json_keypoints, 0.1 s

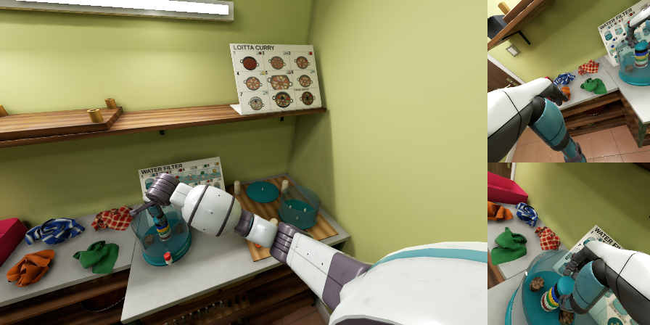R 754 -34 181, 7 1 -100, 98 17 7, 41, tips 21 22 153, 34 83 154, 9 84 155. L 550 372 286, 0 0 -100, -100 0 0, 119, tips 21 13 152, 30 -130 154, 6 -130 154. Base. Head -33 31. Camera 118 -49 761, 72 -47 -52, -55 -84 0
{"right": {"points": [745.1, -35.8, 301.1, 723.5, -39.4, 179.3, 783.7, -29.1, 183.6], "thumb": [21.1, 21.6, 153.3], "index": [34.0, 82.9, 154.4], "middle": [8.9, 83.7, 154.7]}, "left": {"points": [550.0, 371.7, 406.2, 480.4, 371.6, 286.3, 619.4, 371.7, 286.1], "thumb": [21.4, 13.5, 151.9], "index": [29.9, -129.6, 153.6], "middle": [5.7, -130.1, 154.5]}, "base": [0.0, 0.0, 0.000], "head": [-0.578, 0.542]}

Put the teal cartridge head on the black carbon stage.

{"right": {"points": [745.1, -35.9, 300.1, 723.1, -39.7, 178.2, 784.0, -28.8, 182.6], "thumb": [20.9, 20.8, 153.2], "index": [34.0, 83.9, 154.4], "middle": [8.9, 84.7, 154.7]}, "left": {"points": [550.2, 371.7, 406.3, 480.6, 371.6, 286.4, 619.6, 371.8, 286.2]}, "base": [-0.1, -0.1, 0.000]}
